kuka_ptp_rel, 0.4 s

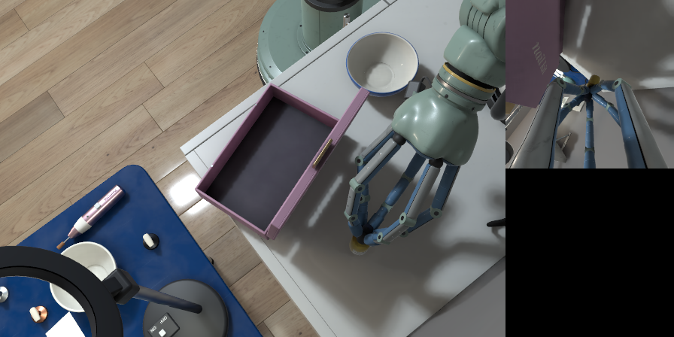R joints -48 30 16 14 85 -11 -119, 698 106 883, 63 -36 -69, 67 70 24, 12, tips 0 -11 191, 11 -4 190, 6 8 191, -8 12 191, -14 -5 191. Torso joints 303. Camera 846 62 1528, -31 -17 -94, -15 98 -13

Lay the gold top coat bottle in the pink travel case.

PTP_REL {A1 -9.31, A2 -3.73, A3 10.34, A4 0.59, A5 -4.16, A6 0.76, A7 4.24}
GRIP(0.0)
SET_index({index_x 0.1, index_y 0.0, index_z 0.9})
SET_ring({ring_x 0.1, ring_y -0.1, ring_z 0.9})
SET_little({little_x 0.0, little_y 0.0, little_z 1.0})
